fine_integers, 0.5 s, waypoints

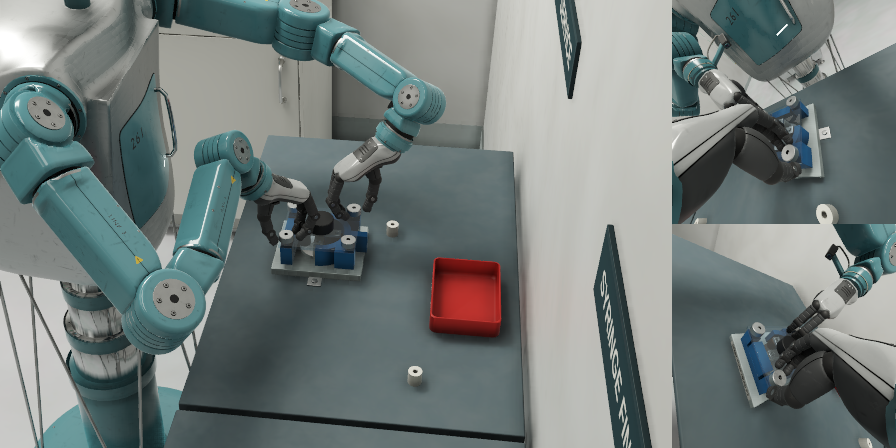R 367 -42 71, -1 0 -100, 83 56 0, 28, tips 15 25 125, 24 69 126, 6 68 125. L 473 46 71, 0 -1 -100, 87 49 -1, 28, tips 15 -25 124, 24 -68 125, 6 -68 125. Base. Camera 600 -1296 1062, -9 79 -61, 99 12 0
36727,-4230,7140,-14630,-27709,9,2832,1508,2507,12450,2361,6870,12559,589,6808,12501,47322,4553,7080,15779,27139,-119,2830,1465,-2504,12445,2368,-6835,12547,638,-6834,12498,0,0,0

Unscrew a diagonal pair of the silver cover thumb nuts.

36721,-4255,7206,-20144,-24104,-67,2851,1488,2485,12451,2359,6877,12557,587,6840,12499,47338,4497,7084,21012,23347,31,2818,1467,-2517,12446,2370,-6819,12549,663,-6849,12495,-7,-1,-1
